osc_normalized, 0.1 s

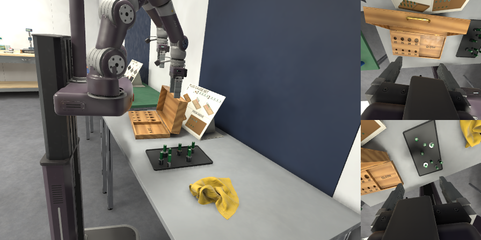R 352 22 324, 0 0 -100, 0 -100 0, 94. L 334 409 405, 0 0 -100, 0 -100 0, 94. Base. Camera 128 -993 562, 24 91 -34, 97 -22 9

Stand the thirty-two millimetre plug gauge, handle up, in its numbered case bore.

[-0.008, -0.004, 0.002, 0.001, -0.004, 0.000, -1.00, -0.009, -0.003, 0.003, 0.001, -0.004, 0.000, -1.00, -0.004, -0.001, 0.001]
